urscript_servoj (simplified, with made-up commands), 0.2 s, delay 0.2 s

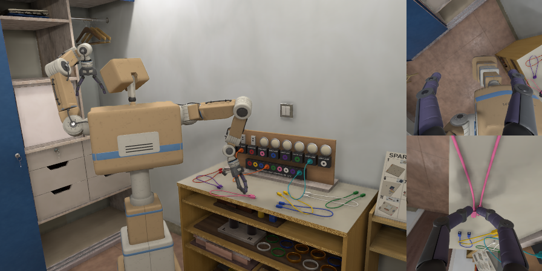R joints 70 126 -140 129 -37 -43 123, -109 -541 38, -27 -27 -93, 71 -71 0, 5, tips 0 -11 146, 0 11 146. L joints 161 13 -148 66 80 114 14, 333 197 588, 15 -1 -99, 0 -100 0, 126, tips 0 75 146, 0 -74 147. Torso joints 587. Base. Camera -1587 128 741, 93 -28 -23, -30 -95 -5
right: servoj([1.2180, 2.2065, -2.4517, 2.2495, -0.6507, -0.7554, 2.1463])
right: rq_move(244)
right: set_thumb([0.000, -0.011, 0.146])
right: set_index([0.000, 0.011, 0.146])
left: servoj([2.8133, 0.2182, -2.5787, 1.1547, 1.3906, 1.9978, 0.2361])
left: rq_move(0)
left: set_thumb([0.000, 0.075, 0.146])
left: set_index([0.000, -0.074, 0.147])
set_torso([0.587])
set_base([0.000, 0.000, 0.0000])

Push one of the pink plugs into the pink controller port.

right: servoj([1.2627, 2.1807, -2.5096, 2.2178, -0.6230, -0.7578, 2.1369])
right: rq_move(243)
right: set_thumb([0.000, -0.012, 0.146])
set_base([0.000, 0.000, 0.0001])
